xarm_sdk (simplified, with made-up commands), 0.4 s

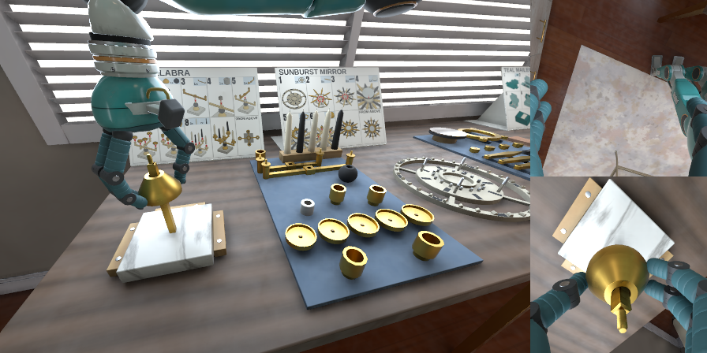R 477 -55 120, 3 5 -100, -39 92 4, 52, tips 0 -36 146, 12 33 147, -12 32 146. L 221 468 396, 0 0 -100, 0 -100 0, 126, tips 0 75 145, 12 -74 147, -12 -74 147. Base. Head -34 30. Camera 183 -50 277, 72 -48 -50, -56 -83 0
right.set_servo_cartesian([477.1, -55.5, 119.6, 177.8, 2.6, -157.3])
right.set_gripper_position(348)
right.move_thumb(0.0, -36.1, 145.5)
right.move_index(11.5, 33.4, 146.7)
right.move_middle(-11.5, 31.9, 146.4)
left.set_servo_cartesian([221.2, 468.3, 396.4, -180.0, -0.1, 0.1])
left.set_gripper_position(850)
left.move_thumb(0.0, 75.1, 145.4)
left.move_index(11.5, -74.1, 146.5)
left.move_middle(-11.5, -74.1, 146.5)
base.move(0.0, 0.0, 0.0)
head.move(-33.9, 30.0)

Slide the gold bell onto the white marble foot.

right.set_servo_cartesian([475.2, -55.3, 97.7, 184.1, 14.9, -157.1])
right.set_gripper_position(246)
right.move_thumb(0.0, -20.3, 142.7)
right.move_index(11.5, 21.0, 144.6)
right.move_middle(-11.5, 20.4, 144.3)
left.set_servo_cartesian([220.8, 468.2, 396.3, -180.0, -0.1, 0.1])
base.move(-0.1, -0.2, 0.0)
